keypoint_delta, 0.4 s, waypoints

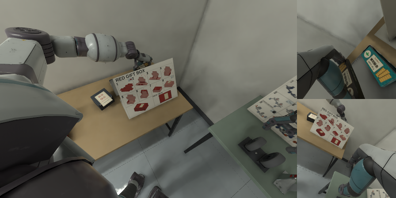R 448 384 110, -1 100 0, -40 0 92, 39, tips 21 17 153, 22 99 155, 8 54 93. L -49 615 773, -19 92 33, -87 0 -50, 119, tips 21 20 149, 30 -129 154, 6 -131 154. Base. Camera 720, 0 82 57, 100 0 0

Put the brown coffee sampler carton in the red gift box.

R500501500502499495498499503t500500500i500500500m500500500 L516394500505500502497501497t500494503i500502501m500502500 B500500501
